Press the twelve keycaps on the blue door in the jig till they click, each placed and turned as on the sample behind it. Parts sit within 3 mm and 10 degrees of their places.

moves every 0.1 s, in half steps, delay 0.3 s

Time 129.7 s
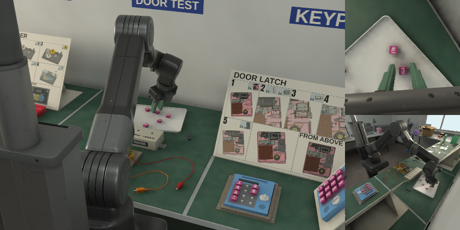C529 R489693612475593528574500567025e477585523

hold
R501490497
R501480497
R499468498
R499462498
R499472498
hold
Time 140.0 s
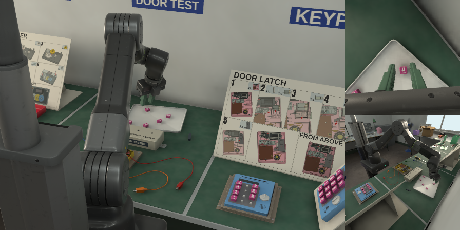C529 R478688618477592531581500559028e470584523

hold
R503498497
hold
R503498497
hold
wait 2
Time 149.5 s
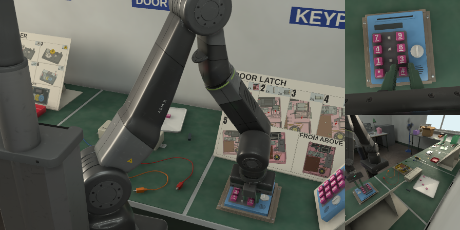C529 R560688471514592536594500465022e516547450

R447464578490510497500
R443478584488510496500
R438486594488510496500
R434488600490512497500
R432490605496512501500
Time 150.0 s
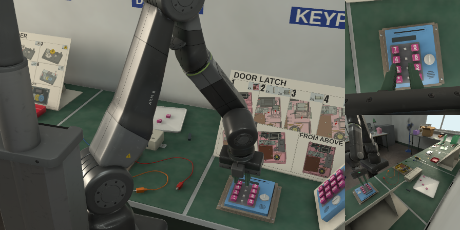C529 R553680482516594531592497460022e501542455

R432490605501510504500
R432490607505510507500
R433488609508510510500
R435484608510510509500
R435482608510508509500
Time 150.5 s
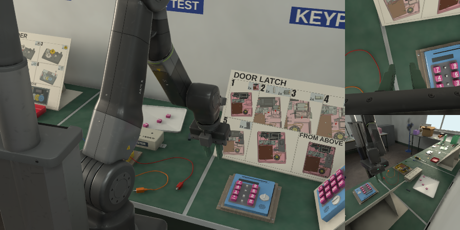C529 R533676513519596522587494452028e484541470

R435484608510508509500
R435486608508510512500
R432490607508510512500
R428496607508508510500
R424506602505508509500
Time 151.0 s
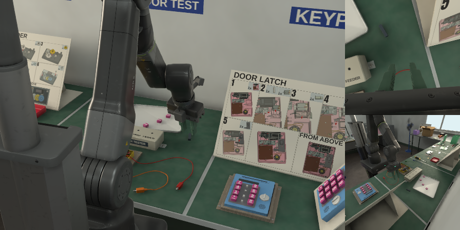C529 R515672543514595528583504445028e476544479

R422516596504510505500
R421528588502510499500
R423538581499510496500
R435548568497510491500
R452554549495510487500
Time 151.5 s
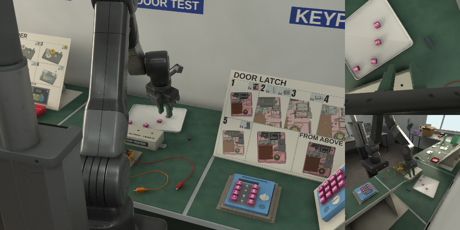C529 R494674571511595531578511438028e466553494

R472546527498508488500
R491532510499506490500
R500516500
hold
R501500497500500500500
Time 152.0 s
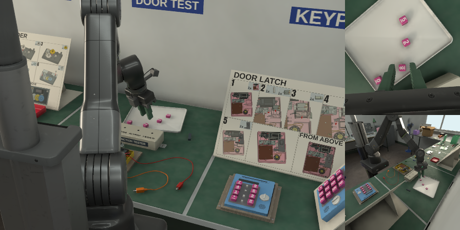C529 R480687585522594526573502431028e457565508

hold
hold
R502508499
R501522497
R501524497
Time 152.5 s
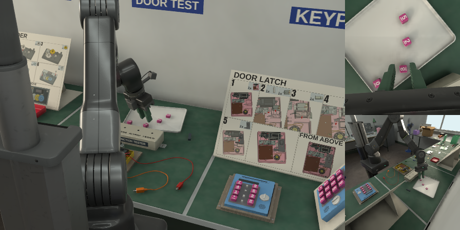C529 R480688585524594525572500431028e457565509

R501514497
R501506497
hold
hold
R500498500500500500472
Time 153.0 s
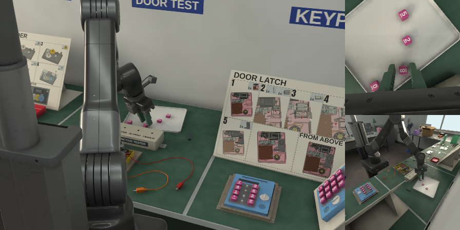C529 R480693585524594525572500431028e457568511

hold
hold
hold
hold
hold
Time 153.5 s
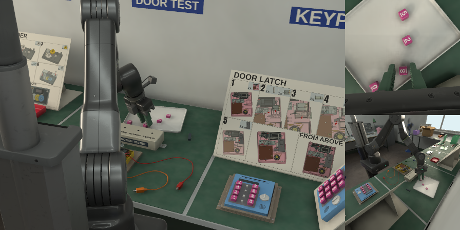C529 R480693586524594525572500431028e457568512

R501496497
R501488497
R501478497
R499466498
R499464498
R501476497
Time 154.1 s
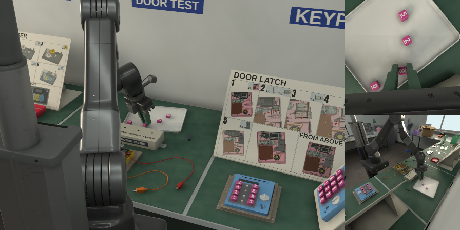C529 R480691585524594525572500431016e457568511

hold
hold
hold
hold
hold
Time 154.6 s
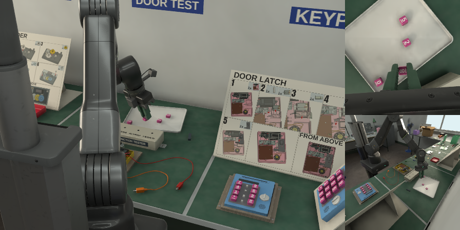C529 R480686585524594525572500431016e457564508

R501498497
hold
R501498497
hold
R501498497
hold
R503490497501502504500
R504476494503504508500
R520462480507510514500
R541454460509516520500
R562454442510520522500
R576464428509524520500
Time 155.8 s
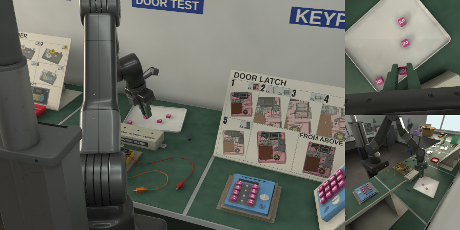C529 R482681583520594527569506428016e459560504

R584474419506528517500
R587482416505528513500
R585492410501528508500
R581502407499530503500
R578508404498532501500
